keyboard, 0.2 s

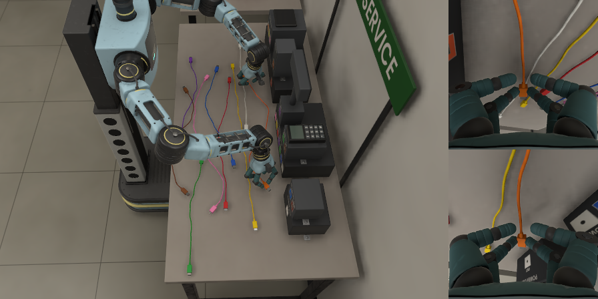R 153 1222 628, 13 97 -22, 87 0 50, 17, tips 19 -17 109, 19 17 109, -19 10 128, -19 -17 131. L 113 1228 1132, -12 97 23, -89 0 -46, 17, tips 19 17 109, 19 -16 109, -19 -13 130, -19 14 130. Base. Camera 1270, 0 85 53, 100 -1 0

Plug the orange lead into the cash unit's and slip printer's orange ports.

R> a6 r32 w43 q6 L> a3 r22 w16 e11
